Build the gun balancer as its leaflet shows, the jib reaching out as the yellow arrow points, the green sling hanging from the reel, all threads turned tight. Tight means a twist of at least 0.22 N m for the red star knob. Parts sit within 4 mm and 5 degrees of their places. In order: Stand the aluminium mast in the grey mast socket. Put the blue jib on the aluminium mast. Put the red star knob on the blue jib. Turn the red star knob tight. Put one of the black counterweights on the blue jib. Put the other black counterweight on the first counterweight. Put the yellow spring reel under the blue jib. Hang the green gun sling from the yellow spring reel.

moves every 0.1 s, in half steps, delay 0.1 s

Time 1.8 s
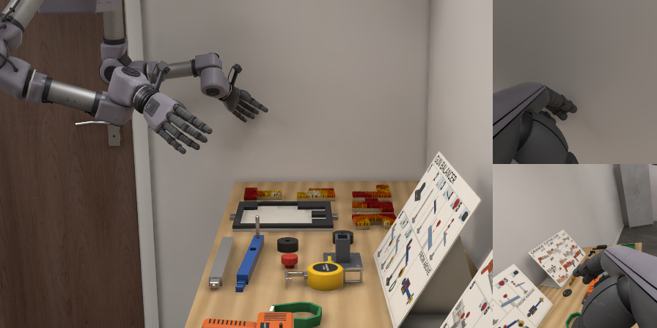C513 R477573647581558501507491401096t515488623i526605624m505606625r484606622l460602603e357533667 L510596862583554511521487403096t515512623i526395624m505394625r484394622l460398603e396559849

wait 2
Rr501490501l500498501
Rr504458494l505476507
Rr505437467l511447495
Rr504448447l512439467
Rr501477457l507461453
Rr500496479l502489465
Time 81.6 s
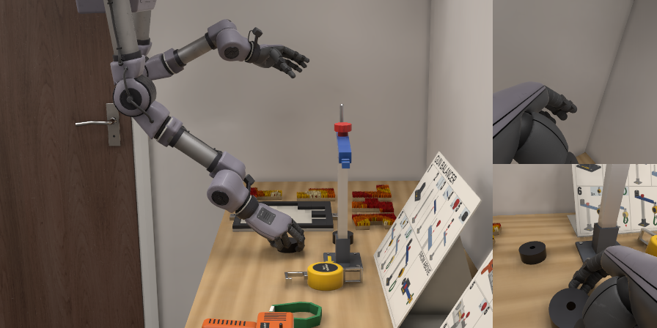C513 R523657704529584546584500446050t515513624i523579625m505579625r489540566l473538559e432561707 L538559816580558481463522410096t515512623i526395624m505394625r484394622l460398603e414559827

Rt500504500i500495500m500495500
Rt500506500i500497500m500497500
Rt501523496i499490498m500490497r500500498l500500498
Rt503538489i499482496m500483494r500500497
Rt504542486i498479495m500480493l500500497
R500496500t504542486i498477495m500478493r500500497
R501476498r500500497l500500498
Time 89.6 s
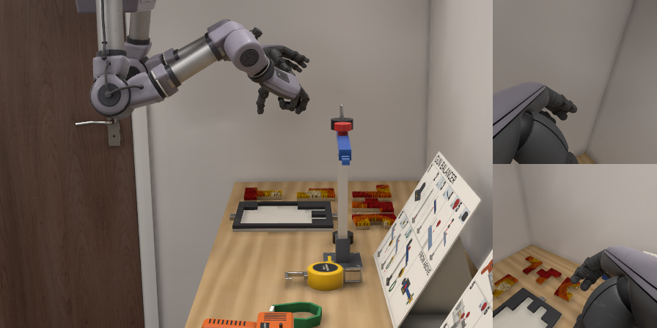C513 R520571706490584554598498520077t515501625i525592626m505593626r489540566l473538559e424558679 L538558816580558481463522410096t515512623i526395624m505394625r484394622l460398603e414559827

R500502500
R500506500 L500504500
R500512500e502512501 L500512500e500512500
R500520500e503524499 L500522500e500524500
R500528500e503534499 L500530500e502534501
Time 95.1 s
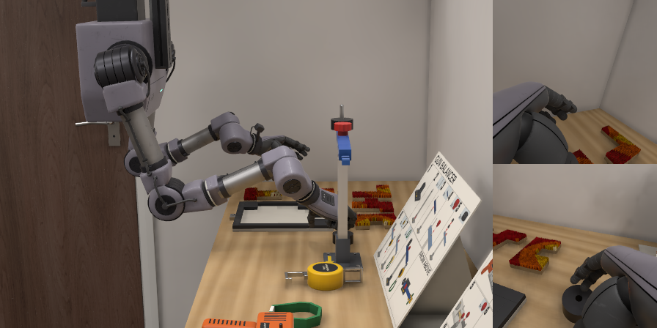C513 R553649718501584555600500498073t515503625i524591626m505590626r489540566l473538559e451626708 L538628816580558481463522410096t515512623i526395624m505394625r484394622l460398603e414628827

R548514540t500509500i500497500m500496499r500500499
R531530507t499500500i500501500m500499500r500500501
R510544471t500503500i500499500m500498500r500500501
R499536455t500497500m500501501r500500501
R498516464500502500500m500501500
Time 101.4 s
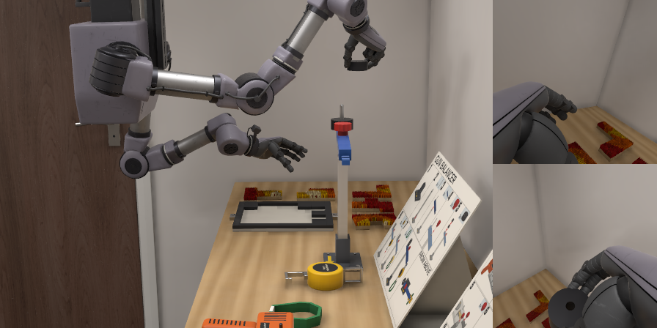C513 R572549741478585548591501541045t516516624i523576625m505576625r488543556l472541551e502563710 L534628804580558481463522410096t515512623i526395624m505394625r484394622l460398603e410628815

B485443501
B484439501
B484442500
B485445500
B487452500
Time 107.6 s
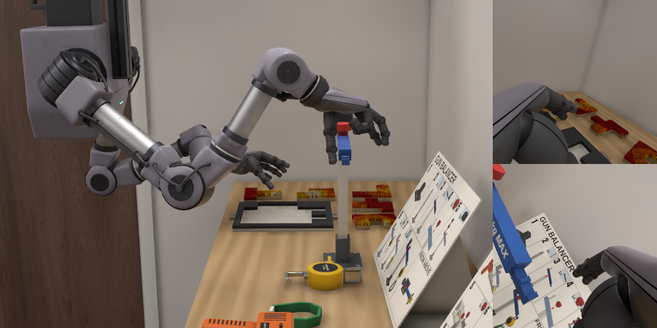C513 R552582612529594484588481544096t515489623i526605625m505606626r489540566l473537559e466599620 L519628762580558481463522410096t515512623i526395624m505394625r484394622l460398603e395628774

R455582450475488511500
R464594471484488516500
R470602492491488518500
R477600514499488521500
R484602535506486522500
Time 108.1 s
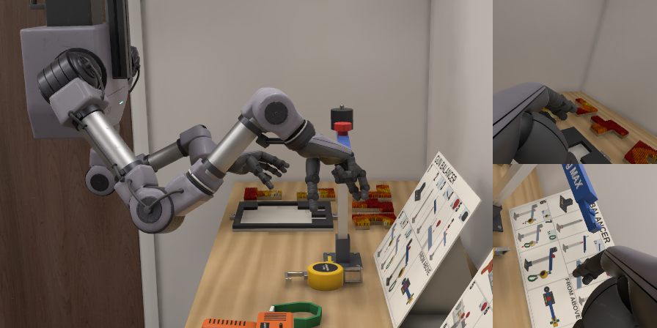C513 R542607605518595475583499555096t515489623i526605625m505606626r489540566l473537559e453609616 L519628762580558482463522410096t515512623i526395624m505394625r484394622l460398603e395628773

R492592553511484521500
R495584567514484520500
R499572581516480516500
R502558590517478515500
R504544595518476513500
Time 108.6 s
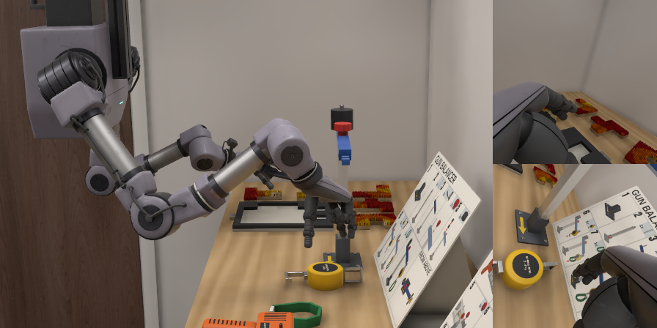C513 R541629625504599489572505569096t515489623i526605625m505606626r489540566l473537559e453614629 L519628762580558482463522410096t515512623i526395624m505394625r484394622l460398603e395628773

R506532596517474510500
R504524586515476506500
R503516569510480503500
R500508535506488501500
R501502510
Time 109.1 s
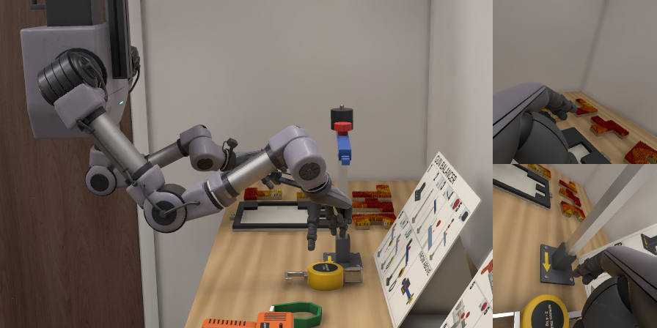C513 R542635645500600500557500582096t515489623i526605625m505606626r489540566l473537559e457613640 L519628762580558482463522410096t515512623i526395624m505394625r484394622l460398603e395628773

hold
hold
R500516500t500503502i500497501m500499500
R498536499i500498501m500500499
R498554499498502499500i500497501m500496500
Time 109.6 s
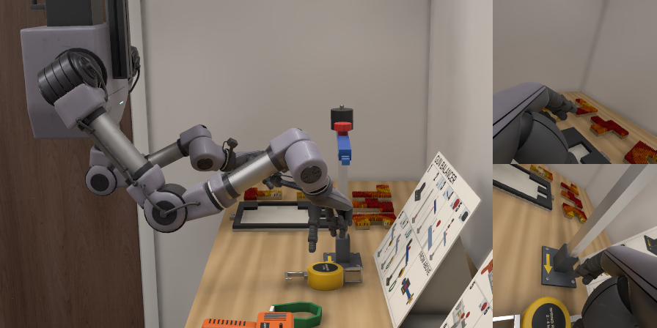C513 R542638645500600501557500582096t515490624i526603625m505605626r489540566l473537559e456614640 L519628762580558482463522410096t515512623i526395624m505394625r484394622l460398603e395628773

R500562500
R499562502m500497500
R500556500
R500544500
R500532500
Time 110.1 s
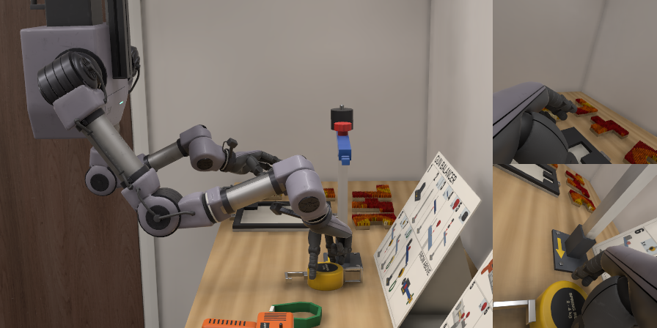C513 R542653645500600500558500582094t515492624i525601626m505602625r489540566l473537559e453616641 L519628762580558482463522410096t515512623i526395624m505394625r484394622l460398603e395628773

R500516500
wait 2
Rt500502500i500502499m500498500
Rt500505500i500498499m500495500
Rt500505500i500499499m500495500
Rt500505500i500504499m500495500
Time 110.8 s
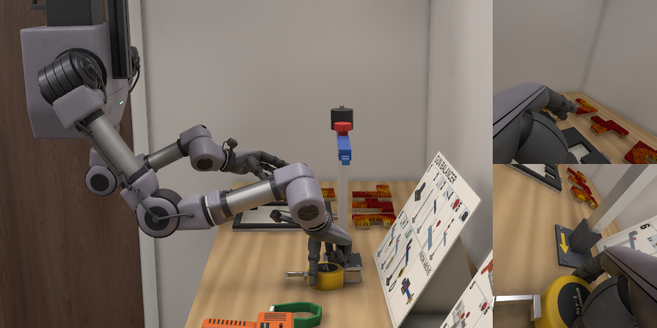C513 R542655645500600500558500582088t515495624i525598627m505598625r489540566l473537559e452617641 L519628762580558482463522410096t515512623i526395624m505394625r484394622l460398603e395628773

Rt500505500m500495500
Rt500505500m500495500
Rt500505500m500495500
R500500500t500499500m500495500
Rt500499500m500495500
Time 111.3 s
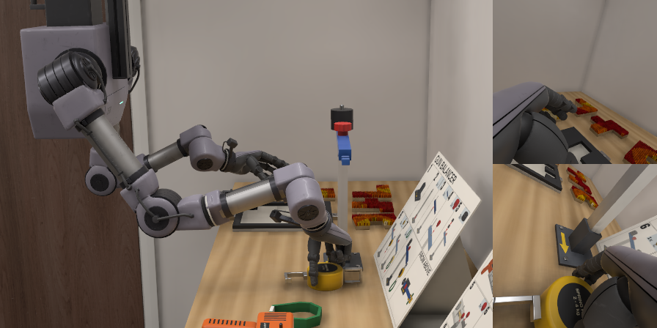C513 R541655645500600500558500581082t515501624i526603625m505591625r489540566l473537559e452617641 L519628762580558482463522410096t515512623i526395624m505394625r484394622l460398603e395628773

Rt500510501i500496501m500496500
Rt501528499i499488503m500489499r500501498l500500498
Rt502543494i499480504m500481497r500500497
R500496500t503544493i499481503m500477496l500500497
R502476501t503543492i499482502m500474495r500500497
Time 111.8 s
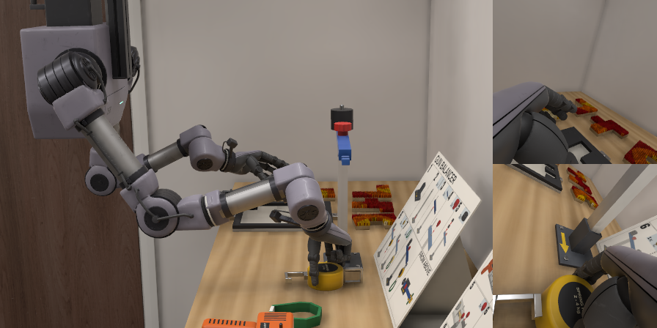C513 R541655645500600500558500582074t515505625i525596627m505591625r489540563l473537557e452617641 L519628762580558482463522410096t515512623i526395624m505394625r484394622l460398603e395628773

R501452498501500498500r500500497l500500498
R500428484501504491500t503544491m500475495l500500498
R498420468501506482500i499487501r500500497l500500498
R495442462505504473500
R493468461508502467500r500501497l500501498
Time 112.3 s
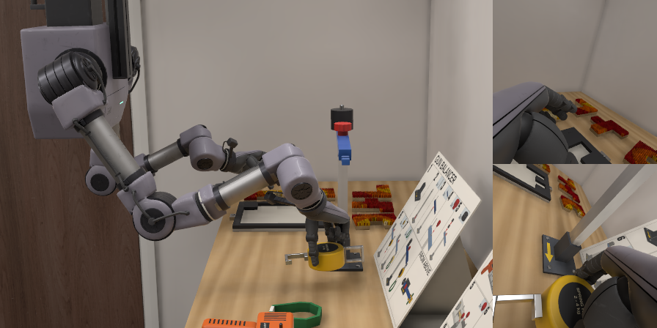C513 R541640640513599501560491580072t515505625i525593627m505591625r489540559l473537554e449618634 L519628762580558481463522410096t515512623i526395624m505394625r484394622l460398603e395628774

R490484466509498466500
R492488474507494465500
R492492479507492465500i500488502m500474495r500501499l500501498
R491492483509490466500
R489492484509490466500
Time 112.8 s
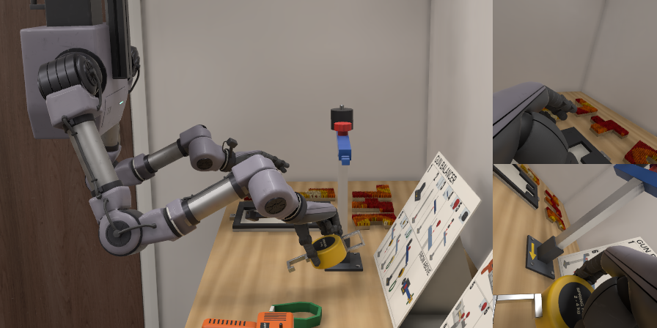C513 R540637633543590509549468581073t515505625i525595627m505591625r488542557l473539552e433621619 L519628762580558481463522410096t515512623i526395624m505394625r484394622l460398603e395628774

R490490482509492466500i499485501m500475495r500501499l500501499
R491488483509494466500
R492488479508494463500
R492486474506498462500i500488501
R495482469505502464500
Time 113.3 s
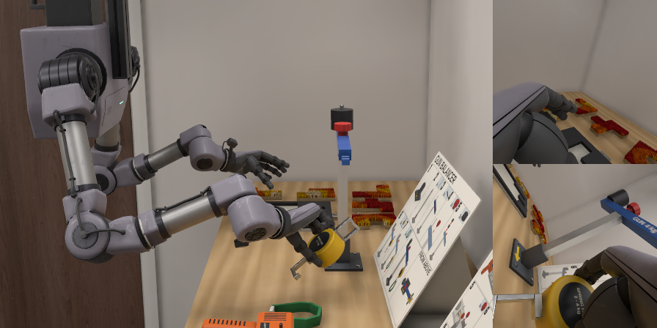C513 R538633628570569518530449581072t515505625i525592627m505591625r488543556l472540551e419618606 L519628762580558481463522410096t515512623i526395624m505394625r484394622l460398603e395628774

R499480467504504465500
R503478464504508465500
R506472459502512466500
R507468460499514467500
R513464463496516467500
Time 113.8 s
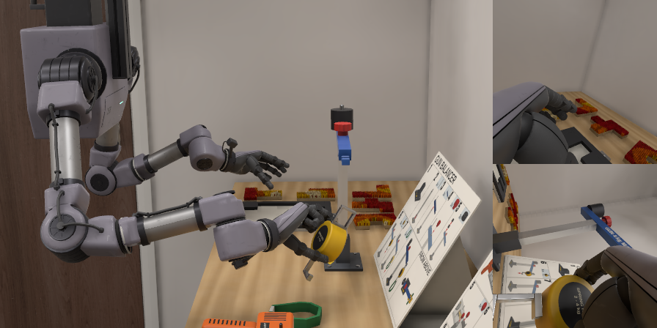C513 R540626618589544512519440578072t515505625i525592627m505591625r488543556l472540551e413612595 L519628762580558481463522410096t515512623i526395624m505394625r484394622l460398603e395628774

R516460470493516468500
R518454478492516467500i500489501
R519446488492516467500
R521438501492514467500
R521436515492512467500
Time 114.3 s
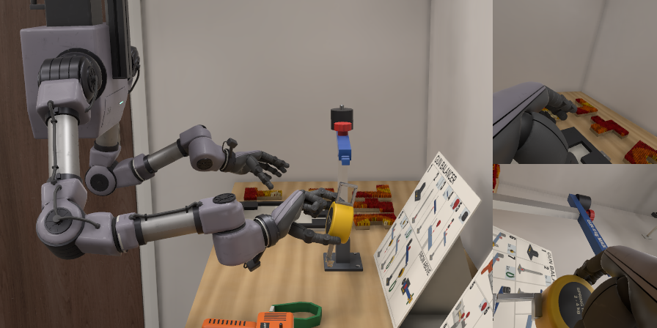C513 R545612613599515495513441579072t515505625i525592627m505591625r488543556l472540551e414609592 L519628762580558482463522410096t515512623i526395624m505394625r484394622l460398603e395628773

R518446529493508473500
R514458536495504481500i500489501
R508476526497502489500i500489501
Ri500489501
Ri500489501m500474495
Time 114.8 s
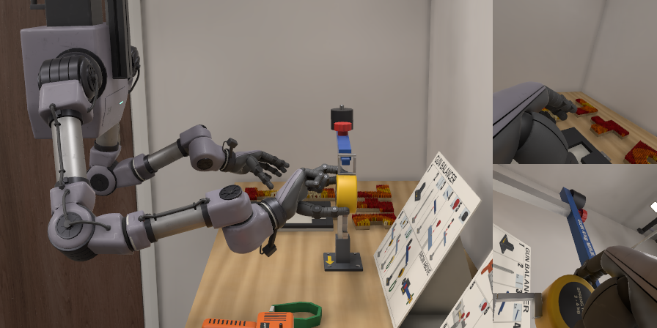C513 R548602619600500490508442581072t515505625i525592627m505591625r488543556l472540551e417612596 L519628762580558482463522410096t515512623i526395624m505394625r484394622l460398603e395628773

Ri500489501
R501498503i500489501
R501498510499500497500i500489501
R502498520498502496500t501543491i500489501
R504500533i500489501
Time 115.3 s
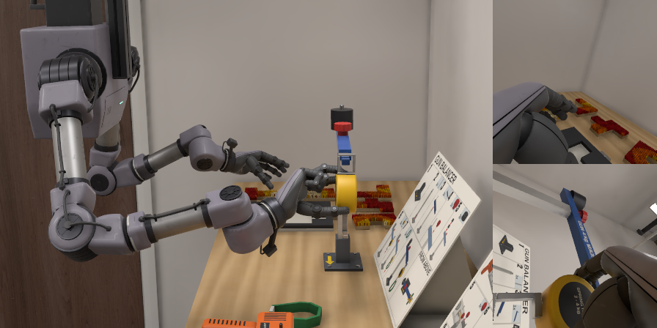C513 R548602620599499490508443582072t515505625i525592627m505591625r488543556l472540551e417614598 L519628762580558482463522410096t515512623i526395624m505394625r484394622l460398603e395628773

R505500543i500489501
R504500537i500489501
R504500525i500489501
R502506513i501489501
R500512504i501489501
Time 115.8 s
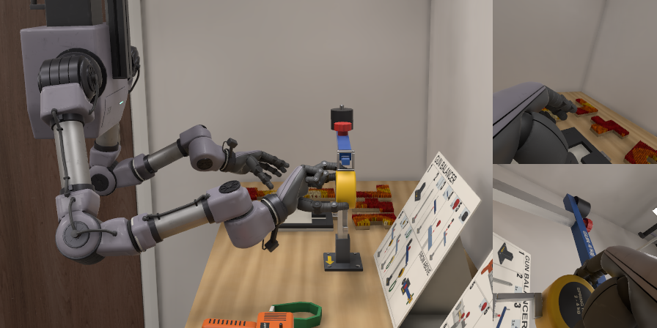C513 R549603629599498489508443582072t515505625i525592627m505591625r488543556l472540551e418619606 L519628762580558482463522410096t515512623i526395624m505394625r484394622l460398603e395628773

R500516500i501489501
R501514498i501489502
R500506500i501489502
R500502500i501489501
Ri501487501m500475495
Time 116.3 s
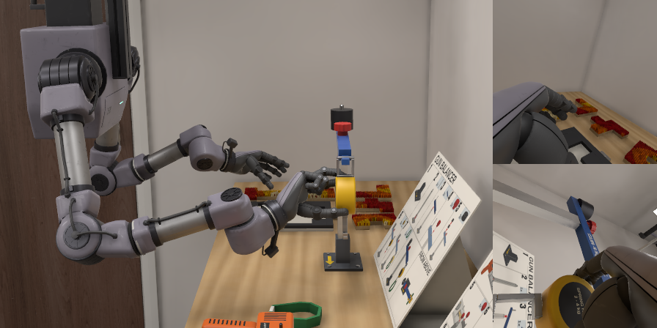C513 R549606629599498489508443582072t515505625i525593627m505591625r488543556l472540551e418619607 L519628762580558482463522410096t515512623i526395624m505394625r484394622l460398603e395628773

Ri501488501
R500500500498502499500t501533495i501492501m500480497
Rt500511500i500497501m500493500
R502500501t500499500i500501500m500500501
Rm500501500
Rt500501500i500501500
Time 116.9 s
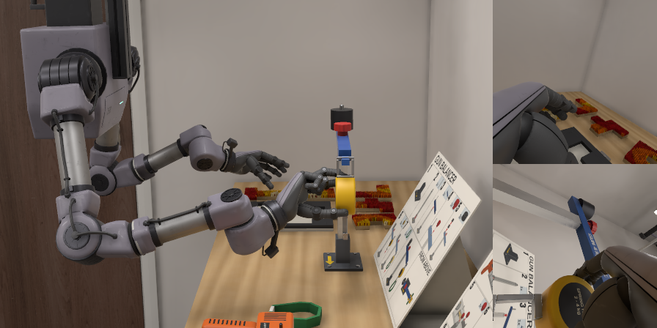C513 R549606629599498489508443582076t515501624i525594627m505591626r488543556l472540551e418619607 L519628762580558482463522410096t515512623i526395624m505394625r484394622l460398603e395628773

Rt499502500m500502499
Rt499500500i500503500m500504500
R500500500t499495500i501505499m500507500r500499503l500499502
R496500500t500490499i501508497m500509500r500498506l501498505
R471500501t500486498m500510500r500497507l501498506
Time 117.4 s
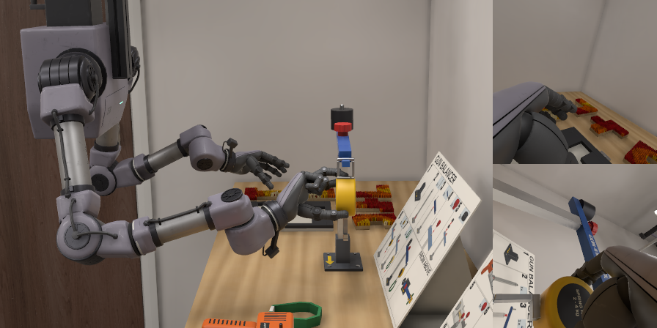C513 R549606629599498489508443582086t515497624i525598627m505597626r488542557l472539552e418619607 L519628762580558482463522410096t515512623i526395624m505394625r484394622l460398603e395628773

R444500504501498503500t500490498i501506498m500508500r500499506l500499505
R436504502498496511500t500497500r500500504l500500504
R444506497493494519500r500500503
R456504495493494519500l500500502
R464504495496496519500
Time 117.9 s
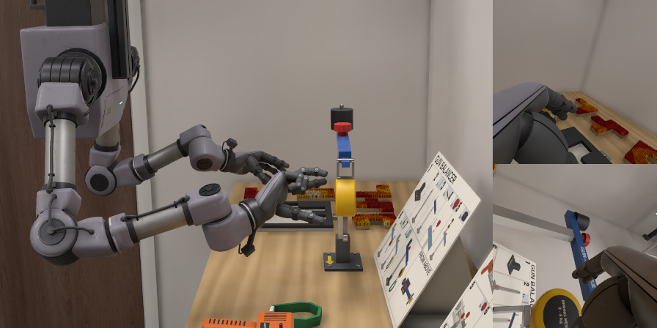C513 R535607629599507492511447584096t515487623i526603625m505606626r489540565l473538559e404614597 L519628762580558481463522410096t515512623i526395624m505394625r484394622l460398603e395628774

R464508490495496520500
R462508486494496522500
R460512481492494525500
R458516477491492532500
R460520474488492535500
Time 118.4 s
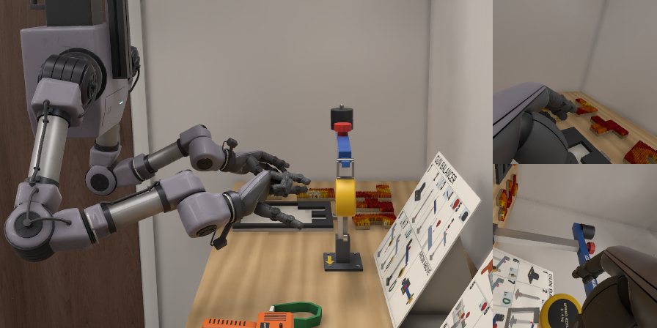C513 R525611626596528496517455588096t515487623i526603625m505606626r489540566l473538560e394607589 L519628762580558481463522410096t515512623i526395624m505394625r484394622l460398603e395628774

R466522471489494533500
R474524469490492536500
R480522467490492536500
R485524466490492536500
R491526464490490536500
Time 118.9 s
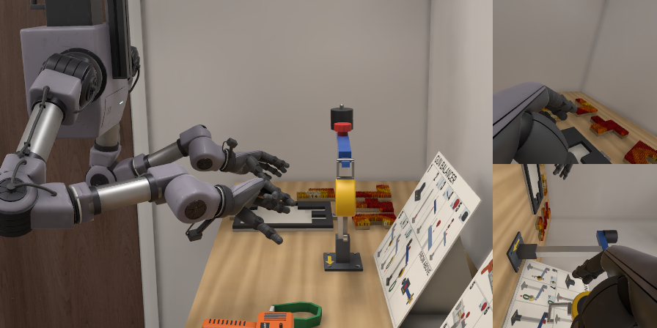C513 R516618617582558499522471593096t515487623i526603625m505606626r489540566l473538560e395587574 L519628762580557481463522410096t515512623i526395624m505394625r484394622l460398603e395628774

R500528465488490535500
R507528465488492535500
R512530465490492536500
R517530464490492536500
R524536463489490538500
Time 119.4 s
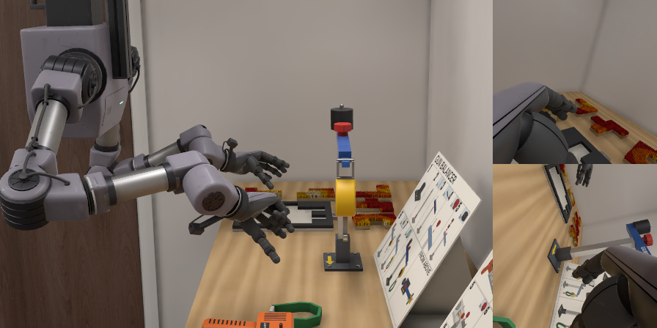C513 R516627608559581498521487597096t515487623i526603625m505606626r489540566l473538560e407594577 L519628762580558482463522410096t515512623i526395624m505394625r484394622l460398603e395628773

R528540468488492535500
R525538478489494531500
R518534485492494525500
R511520493
R504508498497500505500
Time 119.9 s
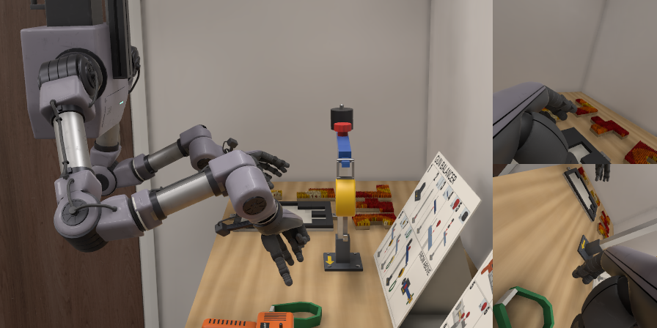C513 R521637601535593495515499599096t515487623i526604625m505606626r489540566l473538560e426606591 L519628762580558482463522410096t515512623i526395624m505394625r484394622l460398603e395628773

hold
hold
R503516502t500503501i500499500m500498500
R509534501500502500500t500504501m500499500
R512550500502504501500t500510503i500497501m500496500r500500499l500500499
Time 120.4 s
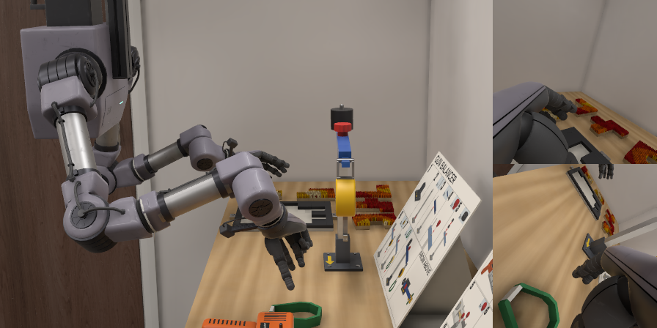C513 R522640601534594494516500599096t515489623i525601626m505606626r489540566l473538560e427608594 L519628762580558482463522410096t515512623i526395624m505394625r484394622l460398603e395628773

R512560500t500501501i500503499m500498500r500500501l500499500
R512560500500502500500m500498500l500500501
R510554499r500500501l500500501
R508544498
R505530499
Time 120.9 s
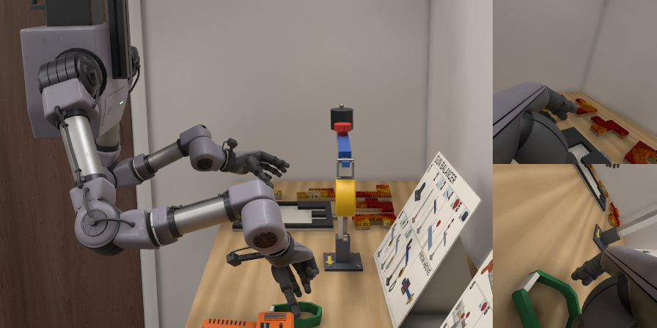C513 R525655601534594494518500598095t515491624i525600626m505603625r489540567l473537560e431612601 L519628762580558482463522410096t515512623i526395624m505394625r484394622l460398603e395628773

R503516499
hold
hold
hold
Rt500505501i500501500m500497500
Rt500506500i500499499m500496499
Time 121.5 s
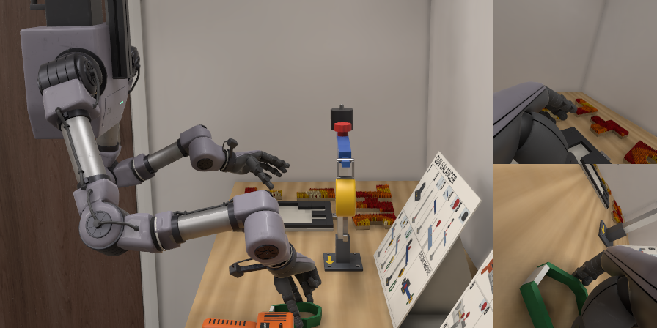C513 R525657600534594494518500598094t515492624i525600626m505602625r489540566l473537560e431613602 L519628762580558482463522410096t515512623i526395624m505394625r484394622l460398603e395628773

Rm500495500
Rt500504500i500498499m500495500
Rt500505500i500496499m500494500
Rt500506500i500495500m500495500
Rt500501500i499494500m500495500
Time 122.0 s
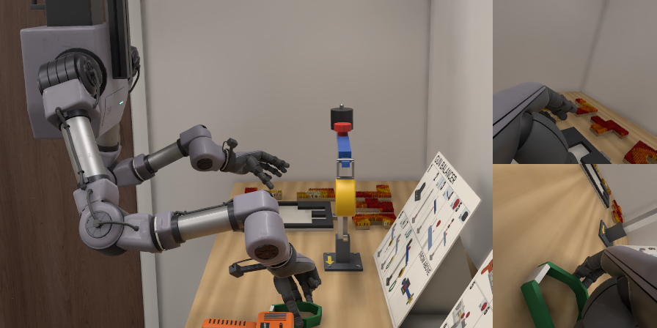C513 R525657600534594494518500598081t515499624i525595625m505595625r489540566l473537560e431613602 L519628762580558482463522410096t515512623i526395624m505394625r484394622l460398603e395628773

Rt500508501i500495501r500500499l500500499
Rt501526500i499488501m500488499r500500497l500500498
Rt502544496i499481501m500482498l500500497
R500486500t503548493i498478500m500479497r500500497
R500464500i498476500m500477497r500500497l500500497
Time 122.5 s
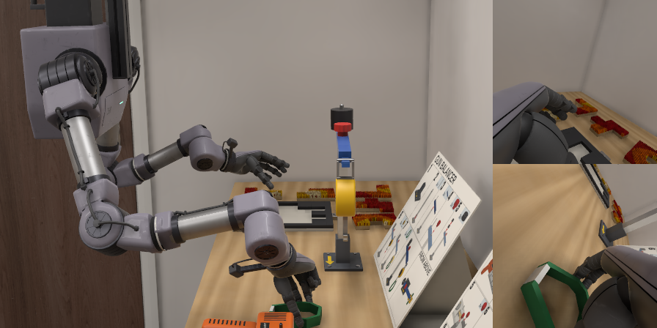C513 R525657601534594494518500598078t514501625i525594625m505594625r489540563l473538557e431613601 L519628762580558482463522410096t515512623i526395624m505394625r484394622l460398603e395628773

R503450499505506503500r500500497
R508452498514514511500r500500497l500500498
R513460498522518518500r500500497l500500498
R514466499525520520500
R515470502526520518500r500501497l500501498
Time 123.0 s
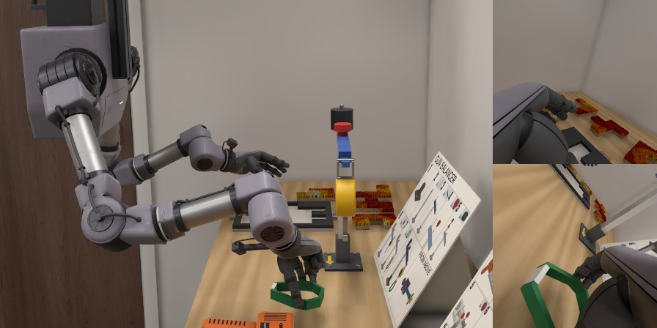C513 R527645601523597504531489595077t514501625i525594625m505594625r489540559l473538554e435608598 L519628762580557482463522410096t515512623i526395624m505394625r484394622l460398603e395628773

R515472502524520519500
R516476500524520519500
R519478500525522517500t505546493r500501499l500501498
R518480501525522517500
R520482502524520519500
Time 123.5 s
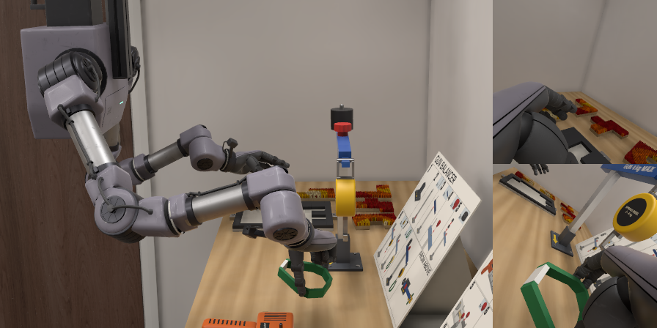C513 R531639602509597524552475582077t515501625i525594625m505594625r488542556l472539551e442604597 L519628762580558482463522410096t515512623i526395624m505394625r484394622l460398603e395628773

R520484502524520519500t505546492r500502499l500501499
R520486502524520519500
R518490501524520519500
R519490504525522517500
R519492504525522517500
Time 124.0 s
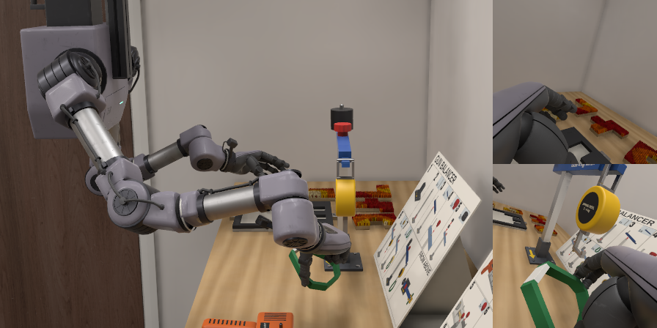C513 R536635603499590545571469564077t515502625i525594625m505594625r488543555l472540550e448600597 L519628762580558482463522410096t515512623i526395624m505394625r484394622l460398603e395628773

R519496504524522519500
R519496504524520519500
R517498503525520517500
R517500503525522517500
R516502505524520519500
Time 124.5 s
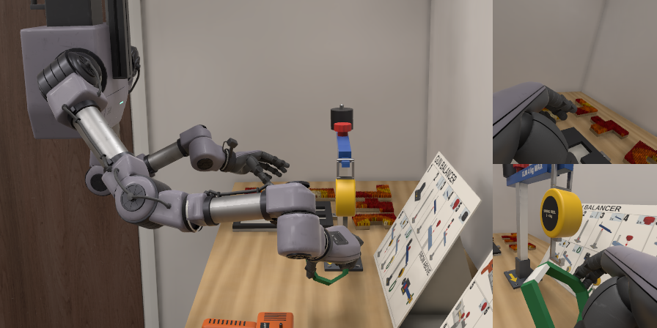C513 R540634605496576565586470541077t515502625i525594625m505594625r488543555l472540550e451598598 L519628762580558482463522410096t515512623i526395624m505394625r484394622l460398603e395628773

R518504506524520519500
R519504507525522520500
R516506507524522519500
R514508508525522517500
R514510508525520517500
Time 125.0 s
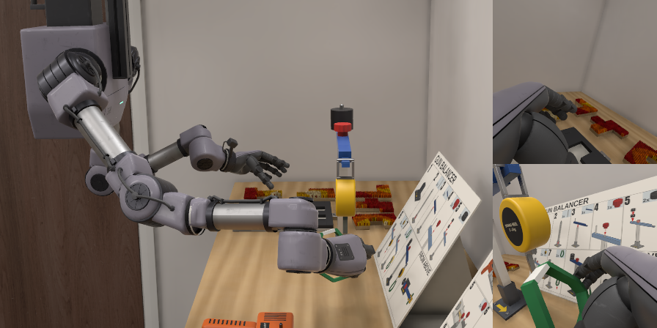C513 R545634608498558581597480517077t515502625i525594625m505594625r488543555l472540550e452598600 L519628762580558482463522410096t515512623i526395624m505394625r484394622l460398603e395628773

R514512511524520519500
R515512514524522519500
R512514514524522519500
R509512517523518516500
R506508517518516513500
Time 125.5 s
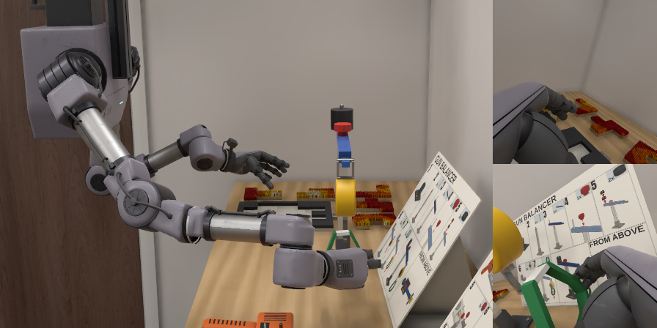C513 R549637612506539592600496495077t515502625i525594625m505594625r488543555l472540550e451602602 L519628762580558482463522410096t515512623i526395624m505394625r484394622l460398603e395628773

R503504514511512509500
hold
hold
hold
hold
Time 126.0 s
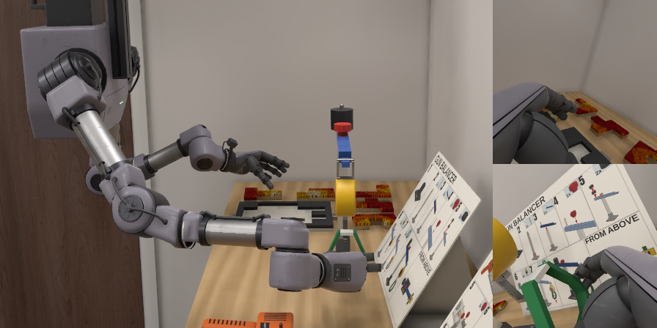C513 R549637614509534593599500490077t515502625i525594625m505594625r488543555l472540550e448605603 L519628762580558482463522410096t515512623i526395624m505394625r484394622l460398603e395628773

R498502511503500499500
R498502522
R501502533
R504500540
R504500540
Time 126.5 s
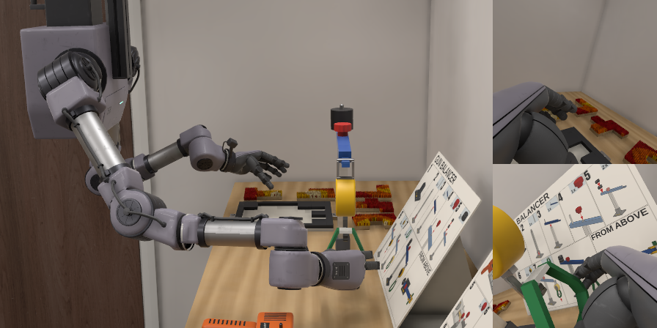C513 R550638620510533594599500490077t515502625i525594625m505594625r488543555l472540550e446608606 L519628762580558482463522410096t515512623i526395624m505394625r484394622l460398603e395628773

R503500534
R503504523
R500510512
R500516504
R500518500
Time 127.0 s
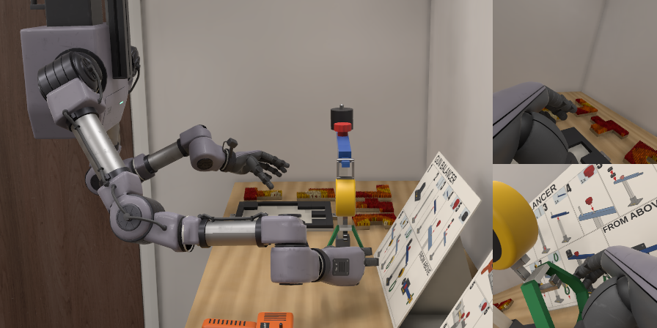C513 R550640626510533594599500490077t515502625i525594625m505594625r488543555l472540550e445610609 L519628762580558482463522410096t515512623i526395624m505394625r484394622l460398603e395628773

R500516500
R500514500
R500510500
Rt503546492i498476499
hold
